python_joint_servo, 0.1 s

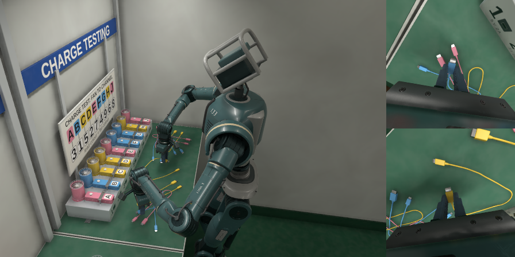R joints 65 41 -97 111 63 -77 -88, 365 -145 57, 0 -1 -100, 30 95 -1, 15. L joints 32 47 -53 108 54 -91 79, 390 233 56, -1 -1 -100, 52 -86 0, 15. Torso joints 479. Base. Camera 116 1105 1068, 7 -84 -53, -99 -12 6
right.servo_j([1.127, 0.712, -1.687, 1.940, 1.098, -1.339, -1.527])
right.gripper.move(0.015)
left.servo_j([0.557, 0.823, -0.916, 1.882, 0.937, -1.583, 1.372])
left.gripper.move(0.015)
torso.move(0.479)
base.move(0.000, 0.000, 0.000)

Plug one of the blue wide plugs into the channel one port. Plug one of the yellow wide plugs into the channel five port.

right.servo_j([1.088, 0.693, -1.619, 1.892, 1.097, -1.368, -1.134])
right.gripper.move(0.000)
left.servo_j([0.694, 0.732, -0.988, 1.696, 0.966, -1.562, 0.931])
left.gripper.move(0.000)
